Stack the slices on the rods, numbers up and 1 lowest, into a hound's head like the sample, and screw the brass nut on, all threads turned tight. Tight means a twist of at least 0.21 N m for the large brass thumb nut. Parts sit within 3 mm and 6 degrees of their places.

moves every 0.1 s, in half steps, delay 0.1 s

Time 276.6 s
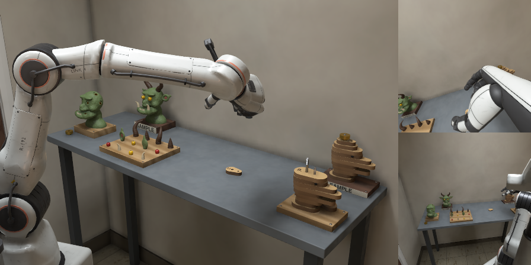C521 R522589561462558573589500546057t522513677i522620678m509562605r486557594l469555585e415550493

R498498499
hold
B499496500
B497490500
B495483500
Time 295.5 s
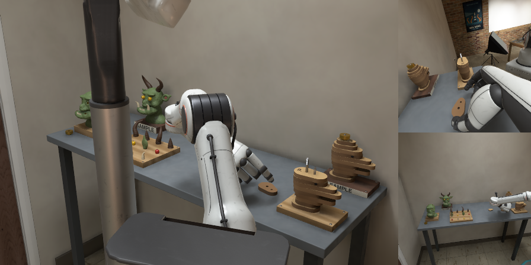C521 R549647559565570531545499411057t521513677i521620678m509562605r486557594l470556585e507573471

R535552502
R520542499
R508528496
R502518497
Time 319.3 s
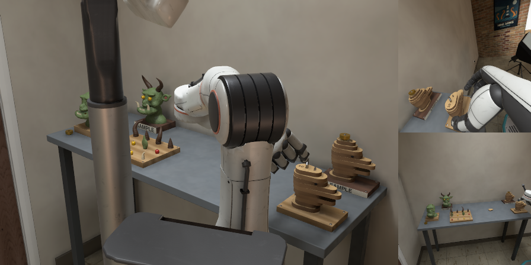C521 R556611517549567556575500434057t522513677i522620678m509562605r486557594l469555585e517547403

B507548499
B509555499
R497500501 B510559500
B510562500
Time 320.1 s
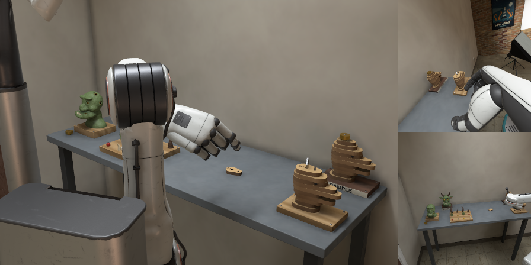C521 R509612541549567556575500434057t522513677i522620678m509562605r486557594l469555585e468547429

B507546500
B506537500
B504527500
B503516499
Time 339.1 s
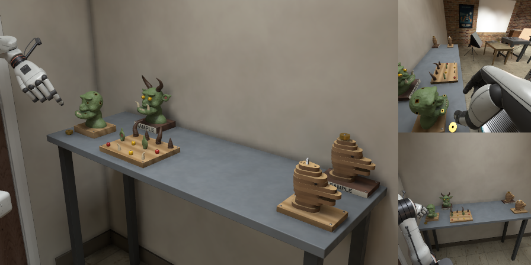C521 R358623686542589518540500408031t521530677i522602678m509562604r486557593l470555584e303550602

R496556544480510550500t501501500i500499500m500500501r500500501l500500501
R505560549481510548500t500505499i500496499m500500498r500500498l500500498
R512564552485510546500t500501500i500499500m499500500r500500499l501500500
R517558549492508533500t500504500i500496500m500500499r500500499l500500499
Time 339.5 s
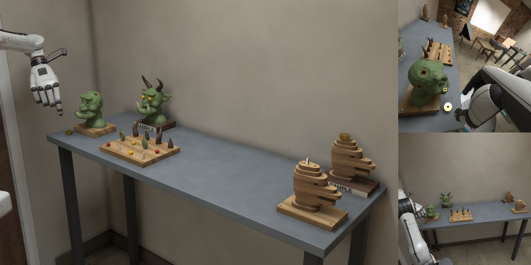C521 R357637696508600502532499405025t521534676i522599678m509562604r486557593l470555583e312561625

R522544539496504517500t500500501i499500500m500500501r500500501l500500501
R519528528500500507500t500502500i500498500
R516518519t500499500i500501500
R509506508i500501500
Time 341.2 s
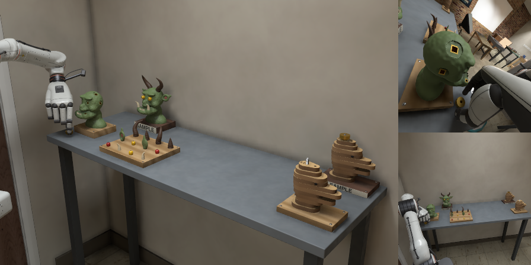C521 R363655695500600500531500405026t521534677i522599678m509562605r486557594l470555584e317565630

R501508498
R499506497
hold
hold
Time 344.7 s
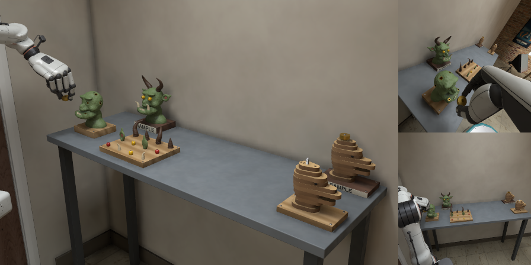C521 R366616688509597522593500463013t521543677i522592678m509563590r486561581l469559573e301547582

R543462476501444498500
R548470477503446499500
R548478480500450500500
R549484483498456499500
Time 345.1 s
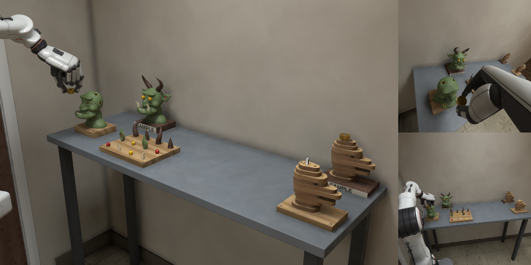C521 R374608683498597524600501506013t521543677i522592678m509563591r486561581l469559573e296547569

R548488487495460497500
R547492491492460494500
R551496494489460495500
R556502497486458493500
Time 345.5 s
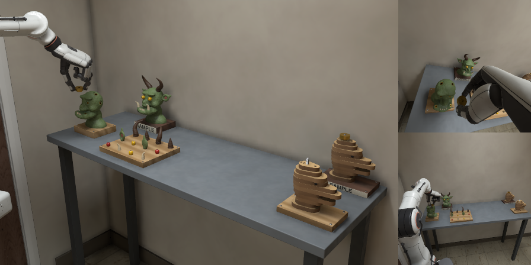C521 R385606680493599515591500542013t521543677i522592678m509563591r486561581l469559573e296547574

R559508502485456490500
R560514508486460488500
R559518509489466488500
R552518509494476491500
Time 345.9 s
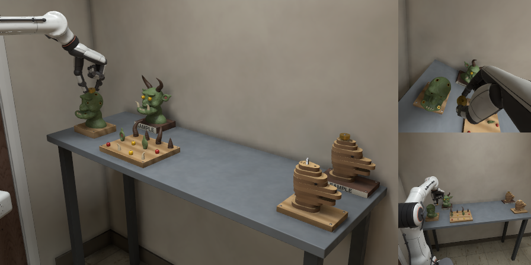C521 R397607680496600503576501565013t521543677i522592678m509563591r486561581l469559573e303547581

R539514507498488496500
R521508505
hold
hold
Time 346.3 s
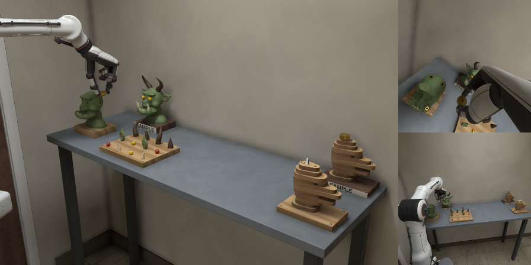C521 R406611682499600499567501574013t521543677i522592678m509563591r486561581l469559573e310547586

hold
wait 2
R498498499
hold
hold
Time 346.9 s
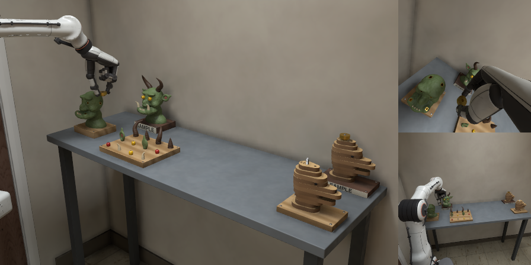C521 R406611682500600500568500574013t521543677i522592678m509563591r486561581l469559573e309547586

hold
B499497500
B497493500
B494488500
B492483500
B491478500
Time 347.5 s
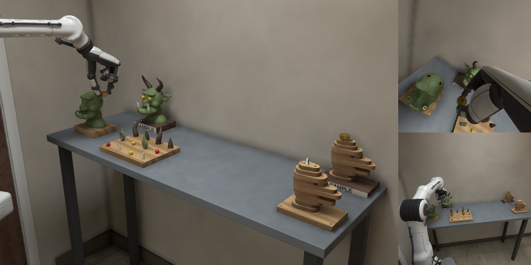C521 R408611680500600500568500574013t521543677i522592678m509563591r486561581l469559573e312547584

B489474500
B487471500
B485467500
B483462500
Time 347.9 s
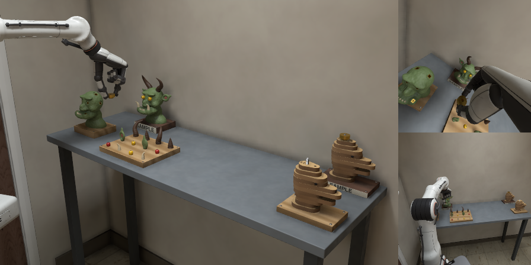C521 R417611672500600500568500574013t521543677i522592678m509563591r486561581l469559573e320547576

B481458499
B480454499
B478451500
B477449500
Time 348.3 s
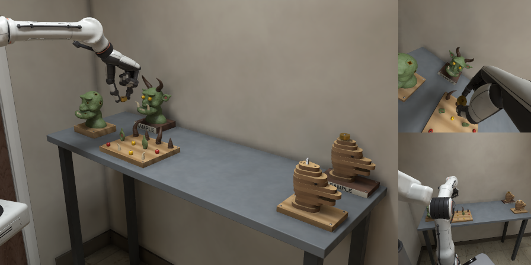C521 R434611656500600500568500573013t521543677i522592678m509563591r486561581l469559573e339547558

B476447500
B475444500
B474440500
B473438499
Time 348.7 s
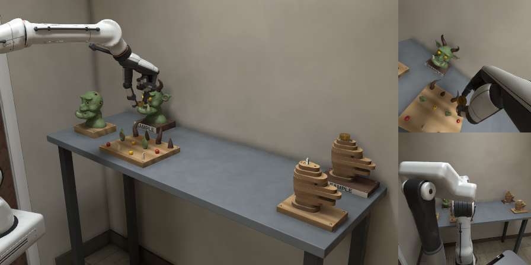C521 R450611641500600500568500574013t521543677i522592678m509563591r486561581l469559573e354547545

B472437499
B471436500
B470434500
B470432500
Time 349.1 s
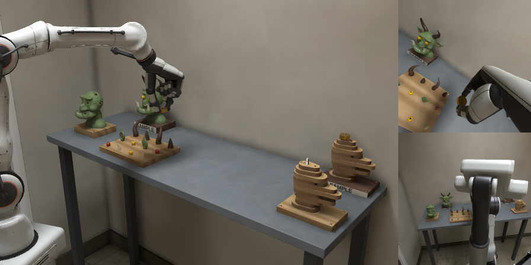C521 R475611618500600500568500573013t521543677i522592678m509563591r486561581l469559573e382547519

B470432500
B470432500
B470432499
B470433499
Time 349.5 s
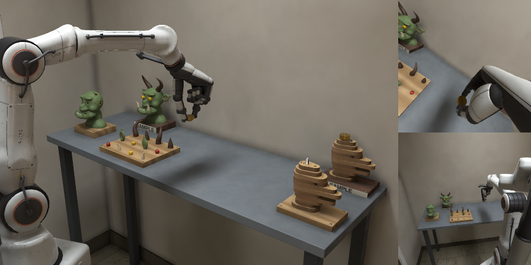C521 R500611595500600500568500573013t521543677i522592678m509563591r486561581l469559573e406547497

B470433500
B470434500
B472436500
Rt499506499i501494499 B472437500
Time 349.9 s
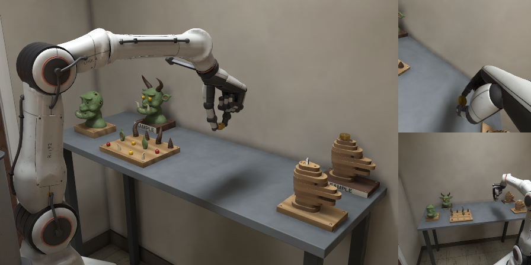C521 R523611573500600500568500573013t521543677i522592678m509563591r486561581l469559573e429547475

B473439499
B474441499
B475443500
B476447500
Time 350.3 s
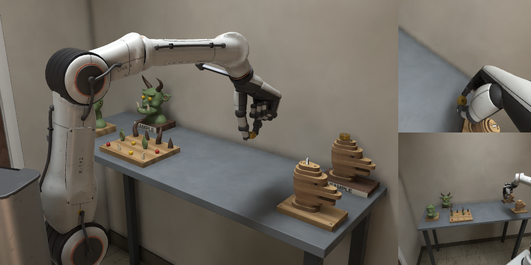C521 R545611553500600500568500573013t520544677i522592678m509563591r486561581l469559573e450547456

B477449500
B478452500
B481456500
B482459500
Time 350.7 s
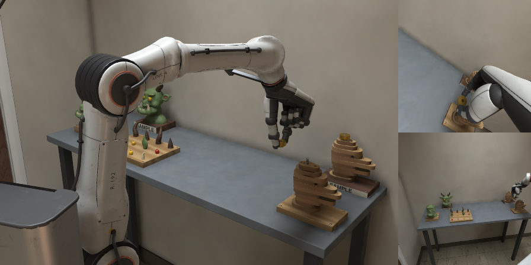C521 R562611537500600500568500573012t520544677i522592678m509563591r486561581l469559573e467547440

B484463500
B485468499
Rt501505498 B487472499
B489476500
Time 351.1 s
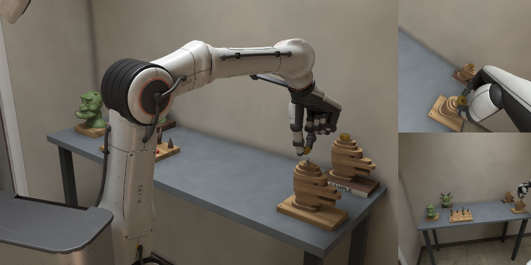C521 R575611525500600500568500573013t520544677i522592678m509563591r486561581l469559573e479547429

B492480500
B493484500
B495489500
B497494500
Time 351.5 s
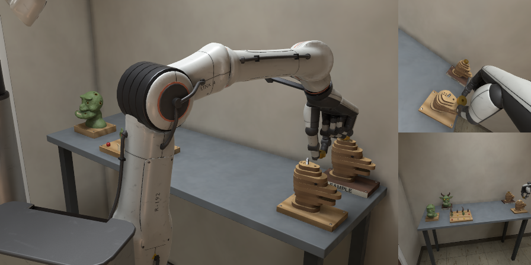C521 R581611519500600500568500573013t520544676i522592678m509563591r486561581l469559573e484547424

hold
hold
R488498514
R478500528500498500500
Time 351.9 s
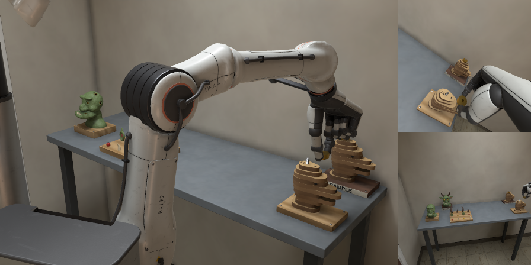C521 R582611518500600500568500573013t520544676i522592678m509563591r486561581l469559573e485547423

R472502537
R471504538500498500500
R477506530t502506499
R485508519
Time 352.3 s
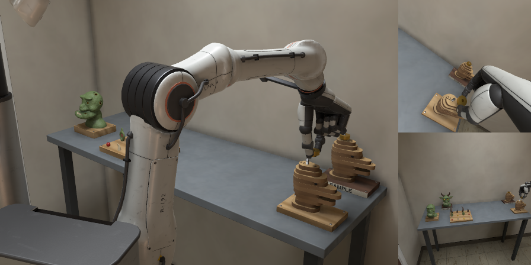C521 R577612526500600499567501574013t520544676i522592678m509563591r486561581l469559573e486548425

R493508507
R496508502
R498506499
R499506497
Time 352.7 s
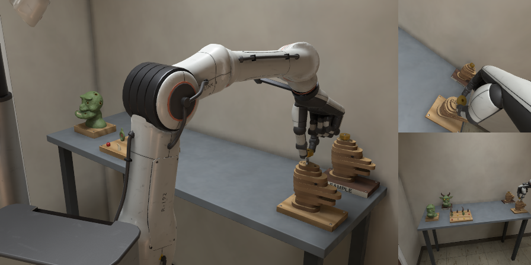C521 R575614529500600500567501574012t522544676i522592678m509563591r486561581l469559573e486548426

R499504497
R498504499
hold
hold
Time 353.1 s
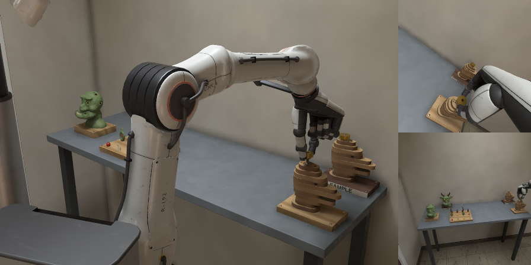C521 R575615528500600500567500574012t522544676i522592678m509563591r486561581l469559573e486548425

hold
R499500497
R499502497
hold
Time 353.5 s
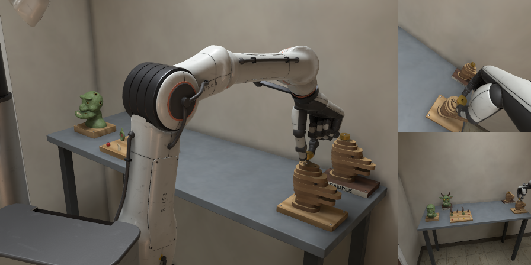C521 R575616528500600500567500574012t522544676i522592678m509563591r486561581l469559573e486548425

hold
hold
R497500501
R497502501
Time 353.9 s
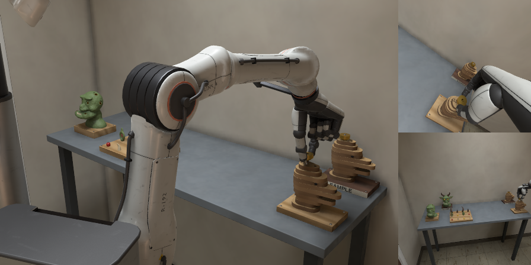C521 R575616528500600500567500574012t522544676i522592678m509563591r486561581l469559573e486548425

R497504501
R498504499
R498506499
R498506499
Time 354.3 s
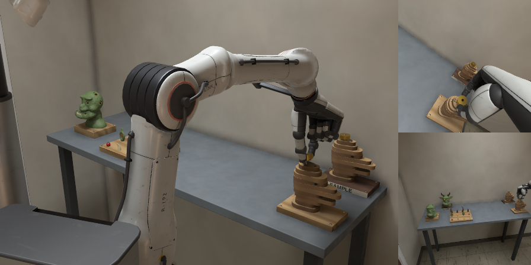C521 R575617529500600500567500574012t522544676i522592678m509563591r486561581l469559573e486548426

R497508498
R498508499t500505499
R498508499
R498510499
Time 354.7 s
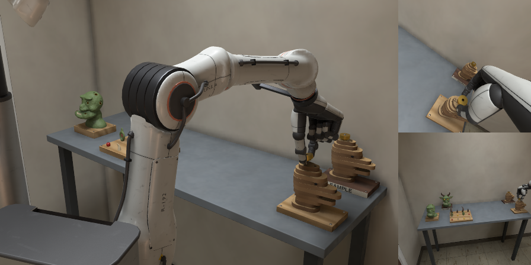C521 R575617529500600500567500574012t521544676i522592678m509563591r486561581l469559573e486548425

hold
hold
hold
R499504497t500503499i500497499
R499502497t501500500i500499500
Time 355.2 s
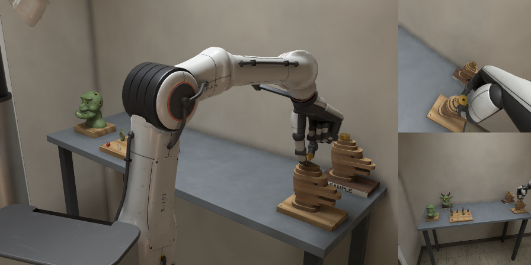C521 R575618529500600500567500574012t521544676i522592678m509563591r486561581l469559573e486548425

R498502499500500500500t500499500i500501500
R496502495t500498500i500502500
R479500481500498500500t500498500i500502500
R468498466500496500500t500497500i500502500
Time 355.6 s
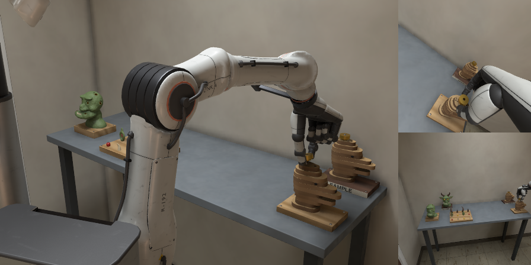C521 R573618527500600500567500574018t521542676i522599679m509563591r486561581l469559573e484547424

R489498456500494500500t500497500i501498499
R524500458499494502500i501488498
R545502485499496502500i502480497
R542500520499496502500i502481497
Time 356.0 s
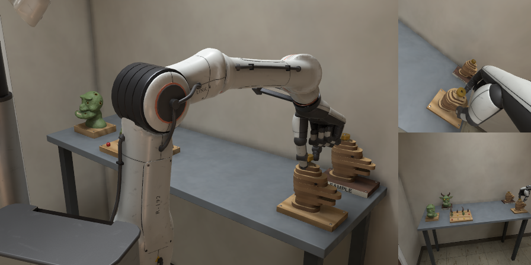C521 R577618521500600500564500577020t521539676i522598678m509563591r486561581l469559573e484547422

R526498554500494500500
R505500569500494500500t500499500i499501501m500499506r500497504l501498503
R476498563t500498500i499505501m500499509r500496505l501497505
R453498547501496498500t505506499i499504501r500497505l501497504
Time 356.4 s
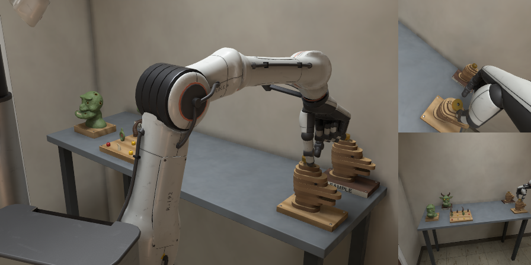C521 R579618533500600499561501580032t511524677i522594678m509562597r486558584l470557577e491549430

R444498515503494499500t512515499r500500503l500500502
R453498477503494499500t509518498m499500502r500500502l500500502
R475498441503496499500t502505500m499500503r500500503l500500504
R498496426502496501500t499499501m500500503r500500503l501500502
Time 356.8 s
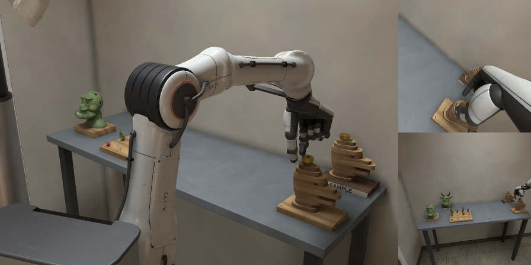C521 R569618530501600500557500582017t524540676i522596678m509562601r486557588l469555580e484547424

R524498437502496501500t498497501m500500503r500500503l501500502
R549500454498496499500m500500503r500500503l501500503
R561502482497496501500t499499500i499484498r500500503
R548502519t499499500i500479497m500500501
